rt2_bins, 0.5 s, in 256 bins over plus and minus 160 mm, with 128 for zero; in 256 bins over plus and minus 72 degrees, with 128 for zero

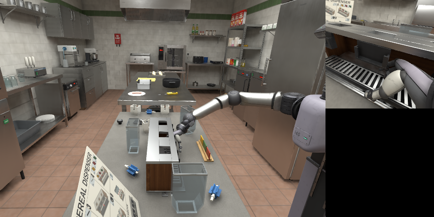R 647 -160 48, 1 65 -76, 100 -1 0, 43, tips 13 1 104, 13 77 105, 5 37 62, -9 34 55. Base. Camera 740 656 563, -4 -94 -33, -100 4 2

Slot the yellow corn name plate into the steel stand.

0 79 123 136 128 128 128 120 128 128 128 128 128 128 128 128 128 128 128 128 128 128 128
